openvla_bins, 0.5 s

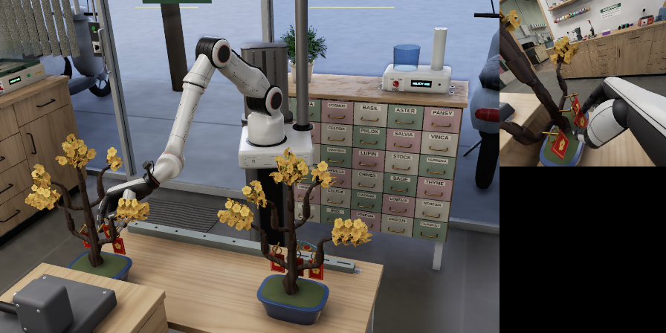R -460 202 1684, -24 91 -34, -93 -11 35, 21, tips 20 38 176, 21 95 178, 9 64 89, -14 61 79, -31 59 73. Base. Camera 1033, -6 -90 -43

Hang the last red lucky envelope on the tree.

122 145 117 128 128 128 11 128 128 128 128 128 128 128 128 128 128 128 128 128 128 128 128 128 128
